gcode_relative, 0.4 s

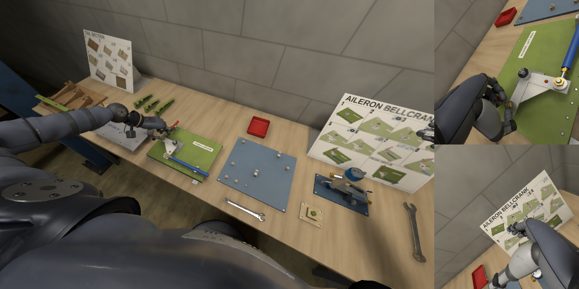R 461 -384 359, 58 69 -43, 63 -72 -29, 96, tips 15 -12 123, 21 106 124, 4 106 125, -13 107 122, -28 104 102. L 454 402 44, 0 0 -100, -70 71 0, 9, tips 18 -30 106, 18 -64 108, 7 -43 74, -10 -40 66, -21 -39 59. Base. Head 17 56. Camera 118 21 613, 54 16 -83, 29 -96 0

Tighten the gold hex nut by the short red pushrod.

T2 G91 G1 X-1.4 Y0.9 Z-0.3 A-0.2 B0.3 C22.9 S9.4
